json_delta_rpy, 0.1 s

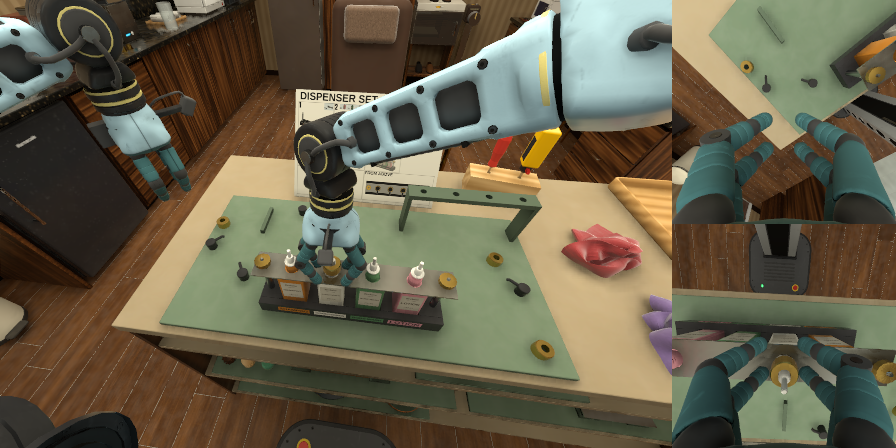R 366 51 165, -16 -1 -99, -6 100 0, 30, tips 18 -25 131, 19 22 130, -19 25 131, -19 -25 131. L 446 347 259, 0 0 -100, -65 -76 0, 23, tips 19 19 131, 19 -20 131, -19 -20 131, -19 20 131. Base. Camera 132 13 549, 66 9 -74, 13 -99 0

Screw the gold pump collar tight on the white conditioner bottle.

{"right": {"position": {"x": 1.3, "y": -2.9, "z": 0.3}, "rotation": {"roll": 0.1, "pitch": 0.1, "yaw": 11.4}, "grip": 0.36}}
